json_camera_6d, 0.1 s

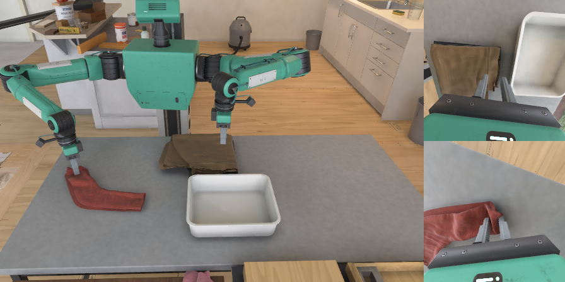R -537 114 1273, 7 89 44, -51 -35 78, 20. L 42 -12 1168, -1 83 55, -8 55 -83, 29. Base. Camera 815, 1 -83 -55
{"right": {"position": [-0.537, 0.114, 1.273], "rotation": [-0.857, 0.277, -0.435, -0.511, -0.350, 0.785], "gripper": 0.020}, "left": {"position": [0.042, -0.012, 1.168], "rotation": [0.997, 0.051, -0.060, -0.078, 0.549, -0.832], "gripper": 0.029}, "base": [0.000, 0.000, 0.000]}

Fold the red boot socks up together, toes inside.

{"right": {"position": [-0.536, 0.117, 1.271], "rotation": [-0.857, 0.279, -0.433, -0.509, -0.323, 0.798], "gripper": 0.015}, "left": {"position": [0.042, -0.011, 1.168], "rotation": [0.997, 0.051, -0.060, -0.078, 0.549, -0.832], "gripper": 0.029}, "base": [0.000, 0.000, 0.000]}
